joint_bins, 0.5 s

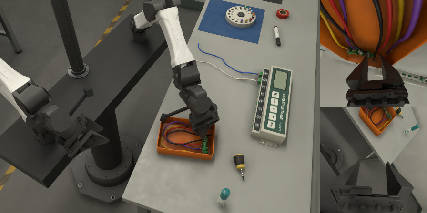R joints -7 -62 163 42 69 116, 258 -228 133, 60 28 -75, 75 -52 41, 75. L joints 36 45 81 25 114 62, 516 5 31, 60 6 -80, -44 86 -27, 35. Camera 663 -585 966, -29 53 -80, 86 50 2

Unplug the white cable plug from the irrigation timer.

128 128 128 128 128 128 255 131 92 158 113 142 101 119
